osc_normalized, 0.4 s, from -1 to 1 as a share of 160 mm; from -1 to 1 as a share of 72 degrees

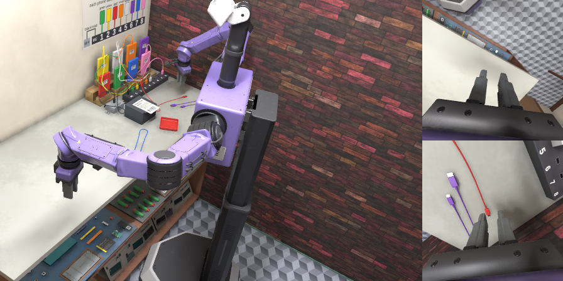R 315 -626 105, 2 -19 -98, 68 -71 15, 21. L 451 420 200, 0 0 -100, 0 100 0, 24. Base. Camera 5 1332 1215, 3 -80 -59, -97 -17 18

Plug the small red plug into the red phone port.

[-0.073, -0.052, -0.191, 0.023, 0.047, 0.049, 0.54, 0.000, 0.000, 0.000, 0.000, 0.000, 0.000, 0.49, 0.000, 0.000, 0.000]
